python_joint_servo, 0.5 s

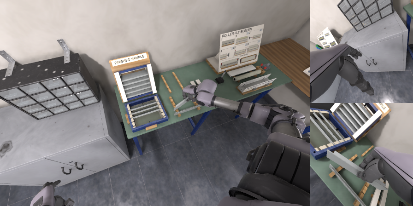R joints -24 58 98 40 -41 27, 384 -568 129, -9 0 -100, 98 -19 -8, 0, tips 15 39 124, 21 51 125, 5 51 125, -12 42 56, -27 39 52. L joints 4 19 117 -164 83 -171, 469 222 217, 0 0 -100, -100 0 0, 96, tips 15 12 123, 26 -105 124, 5 -106 125, -16 -106 122, -40 -102 103. Torso joints 609. Base. Head -48 58. Camera 206 -51 887, 35 -39 -85, -74 -67 0
right.servo_j([-0.412, 1.017, 1.716, 0.691, -0.724, 0.471])
right.gripper.move(0.000)
right.move_thumb(0.015, 0.039, 0.124)
right.move_index(0.021, 0.051, 0.125)
right.move_middle(0.005, 0.051, 0.125)
right.move_ring(-0.012, 0.042, 0.056)
right.move_little(-0.027, 0.039, 0.052)
left.servo_j([0.069, 0.337, 2.050, -2.859, 1.452, -2.987])
left.gripper.move(0.096)
left.move_thumb(0.015, 0.012, 0.123)
left.move_index(0.026, -0.105, 0.124)
left.move_middle(0.005, -0.106, 0.125)
left.move_ring(-0.016, -0.106, 0.122)
left.move_little(-0.040, -0.102, 0.103)
torso.move(0.609)
base.move(0.000, 0.000, 0.000)
head.move(-0.838, 1.013)

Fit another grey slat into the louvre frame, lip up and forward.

right.servo_j([-0.157, 0.920, 1.678, 1.039, -1.062, -0.350])
right.move_thumb(0.018, 0.063, 0.113)
right.move_index(0.020, 0.038, 0.120)
right.move_middle(0.005, 0.041, 0.119)
right.move_ring(-0.012, 0.043, 0.056)
right.move_little(-0.027, 0.039, 0.051)
head.move(-0.836, 1.013)
